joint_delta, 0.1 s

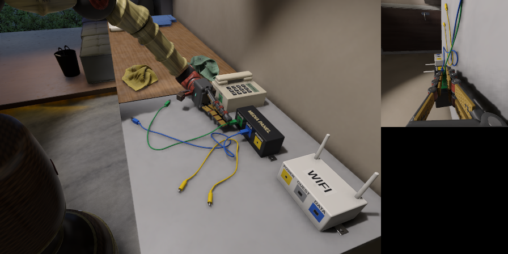R joints 2 57 31 53 -77 89 51, 686 -293 752, -20 -97 -15, 1 15 -99, 10. Torso joints 69. Camera 227 -643 1175, 51 58 -63, 76 -65 1

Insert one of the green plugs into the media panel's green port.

R502507495492502503493496
